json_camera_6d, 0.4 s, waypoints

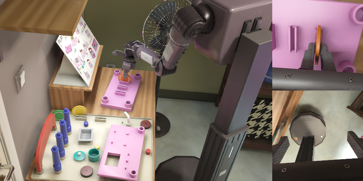R 350 -404 1762, -7 77 63, 85 -29 44, 110. L -66 -89 1915, -19 75 64, 20 -61 77, 11. Base. Camera 1995, 7 -77 -63
{"right": {"position": [0.350, -0.404, 1.762], "rotation": [-0.525, -0.564, 0.637, 0.848, -0.287, 0.445], "gripper": 0.110}, "left": {"position": [-0.066, -0.089, 1.915], "rotation": [-0.962, -0.273, 0.031, 0.196, -0.606, 0.771], "gripper": 0.011}, "base": [0.000, 0.000, 0.000]}

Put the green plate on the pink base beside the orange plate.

{"right": {"position": [0.350, -0.404, 1.762], "rotation": [-0.525, -0.565, 0.636, 0.848, -0.287, 0.444], "gripper": 0.110}, "left": {"position": [-0.065, -0.095, 1.910], "rotation": [-0.962, -0.273, 0.030, 0.196, -0.608, 0.769], "gripper": 0.011}, "base": [0.000, 0.000, 0.000]}
